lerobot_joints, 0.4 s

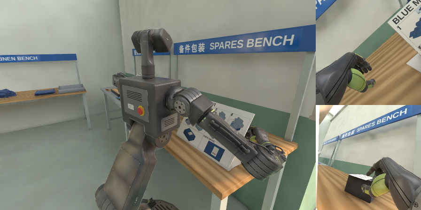R joints 12 58 -30 74 4 52 73, 503 -322 80, 49 76 -43, 53 14 84, 16, tips 14 25 124, 15 68 125, 6 44 74, -10 40 66, -21 39 60. L joints 94 75 -99 138 40 -46 59, 434 185 195, 31 -14 -94, -85 40 -34, 26, tips 15 -26 124, 21 -67 125, 4 -67 126, -12 -68 122, -27 -70 110. Torso joints 453. Base. Camera -444 -575 543, 64 70 -31, 73 -68 -3
{"right_j1.pos": 11.5, "right_j2.pos": 57.6, "right_j3.pos": -29.7, "right_j4.pos": 73.9, "right_j5.pos": 3.6, "right_j6.pos": 52.1, "right_j7.pos": 72.8, "right_grip.pos": 16, "right_thumb_x.pos": 14.4, "right_thumb_y.pos": 25.1, "right_thumb_z.pos": 124.3, "right_index_x.pos": 15.1, "right_index_y.pos": 68.1, "right_index_z.pos": 125.4, "right_middle_x.pos": 6.2, "right_middle_y.pos": 43.5, "right_middle_z.pos": 74.5, "right_ring_x.pos": -9.7, "right_ring_y.pos": 39.9, "right_ring_z.pos": 66.1, "right_little_x.pos": -21.3, "right_little_y.pos": 39.1, "right_little_z.pos": 59.7, "left_j1.pos": 94.4, "left_j2.pos": 75.0, "left_j3.pos": -99.5, "left_j4.pos": 138.3, "left_j5.pos": 40.3, "left_j6.pos": -45.8, "left_j7.pos": 59.4, "left_grip.pos": 27, "left_thumb_x.pos": 15.4, "left_thumb_y.pos": -26.3, "left_thumb_z.pos": 124.3, "left_index_x.pos": 20.9, "left_index_y.pos": -66.8, "left_index_z.pos": 125.3, "left_middle_x.pos": 3.9, "left_middle_y.pos": -67.4, "left_middle_z.pos": 125.6, "left_ring_x.pos": -12.2, "left_ring_y.pos": -67.9, "left_ring_z.pos": 121.9, "left_little_x.pos": -27.4, "left_little_y.pos": -69.7, "left_little_z.pos": 109.5, "t1.pos": 453.4, "forward.pos": 0.0, "left.pos": 0.0, "turn_left.pos": 0.0}

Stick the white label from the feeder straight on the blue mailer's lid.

{"right_j1.pos": 13.5, "right_j2.pos": 55.4, "right_j3.pos": -30.9, "right_j4.pos": 74.9, "right_j5.pos": 2.4, "right_j6.pos": 49.0, "right_j7.pos": 72.6, "right_grip.pos": 16, "right_thumb_x.pos": 14.6, "right_thumb_y.pos": 24.9, "right_thumb_z.pos": 124.4, "right_index_x.pos": 15.0, "right_index_y.pos": 67.9, "right_index_z.pos": 125.3, "right_middle_x.pos": 6.1, "right_middle_y.pos": 43.5, "right_middle_z.pos": 74.5, "right_ring_x.pos": -9.8, "right_ring_y.pos": 39.9, "right_ring_z.pos": 66.2, "right_little_x.pos": -21.2, "right_little_y.pos": 39.1, "right_little_z.pos": 59.8, "left_j1.pos": 94.4, "left_j2.pos": 75.1, "left_j3.pos": -99.5, "left_j4.pos": 138.4, "left_j5.pos": 40.3, "left_j6.pos": -45.8, "left_j7.pos": 59.4, "left_grip.pos": 27, "left_thumb_x.pos": 15.5, "left_thumb_y.pos": -26.0, "left_thumb_z.pos": 124.3, "left_index_x.pos": 20.9, "left_index_y.pos": -67.0, "left_index_z.pos": 125.4, "left_middle_x.pos": 3.9, "left_middle_y.pos": -67.0, "left_middle_z.pos": 125.1, "left_ring_x.pos": -12.2, "left_ring_y.pos": -67.8, "left_ring_z.pos": 122.0, "left_little_x.pos": -27.4, "left_little_y.pos": -69.6, "left_little_z.pos": 109.5, "t1.pos": 453.4, "forward.pos": 0.1, "left.pos": -0.3, "turn_left.pos": 0.0}
